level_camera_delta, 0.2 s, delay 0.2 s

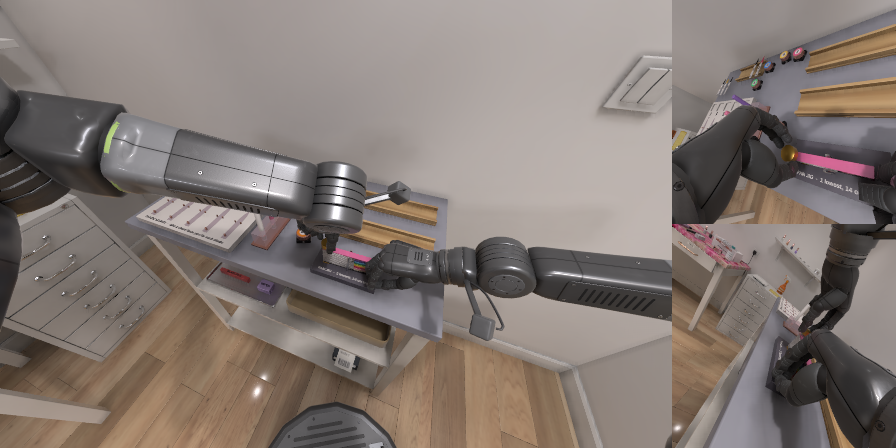R 86 415 243, -40 91 15, -85 -42 32, 0, tips 15 41 121, 24 49 125, 6 49 125, -10 43 56, -22 42 51. L -14 361 310, 1 100 0, 31 0 -95, 27, tips 15 -26 125, 23 -68 125, 6 -67 125, -10 -40 66, -22 -39 60. Base. Head -8 38. Camera 448, 1 71 71, 100 -2 0

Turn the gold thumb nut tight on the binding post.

R500501500500500500500t500500500i499499499m500498499r499499500l500500500 L500500499500453501478t500494500i500505500m500505500r500500500l500500500 B500500500 E500500
